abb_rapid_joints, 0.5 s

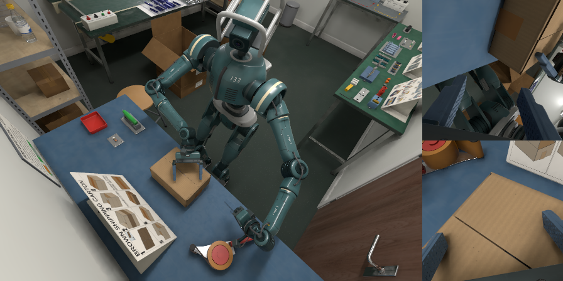R joints 66 9 -92 93 -153 47 53, 476 164 119, 50 60 -62, 77 -64 0, 110. L joints 49 60 -52 53 -55 104 -9, 431 399 129, -19 -81 -55, 11 -58 81, 60. Torso joints 429. Base. Camera 748 452 1019, -46 -33 -82, -71 70 11
T_ROB_R: MoveAbsJ [66.3,8.8,-92.5,93.3,-152.7,47.0,52.9], vmax, fine, tool0;
T_ROB_R: g_MoveTo 110.0;
T_ROB_L: MoveAbsJ [49.3,59.8,-52.1,53.1,-55.0,104.1,-9.2], vmax, fine, tool0;
T_ROB_L: g_MoveTo 59.7;
Set_torso [429.3];
Set_base [0.0,0.0,0.0];

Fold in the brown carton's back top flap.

T_ROB_R: MoveAbsJ [66.0,8.3,-93.3,91.9,-151.6,47.2,52.4], vmax, fine, tool0;
T_ROB_L: MoveAbsJ [48.8,64.5,-54.8,55.0,-54.0,98.5,22.1], vmax, fine, tool0;
Set_base [0.0,-0.1,0.0];
